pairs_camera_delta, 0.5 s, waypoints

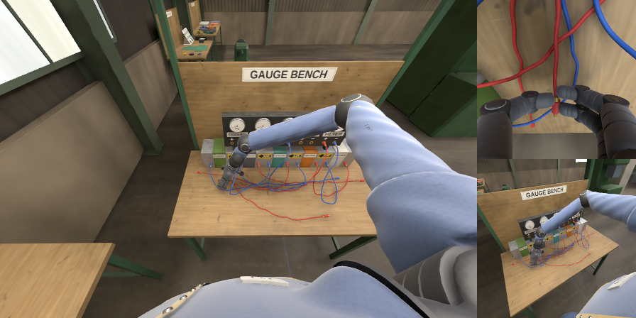R -101 143 1007, -38 57 73, -17 73 -66, 3, tips 0 -14 158, 15 9 158, -15 14 160. Base. Camera 883, 0 -68 -74

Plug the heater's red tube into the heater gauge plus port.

position x=-4 y=-15 z=+16 rotation rx=+0.3 ry=-10.5 rz=-5.9 grip=-3 thumb thumb_x=+0 thumb_y=+10 thumb_z=-6 index index_x=+0 index_y=-4 index_z=-3 middle middle_x=+0 middle_y=-9 middle_z=-4 | base forward=+0 left=+0 turn_left=+0.0
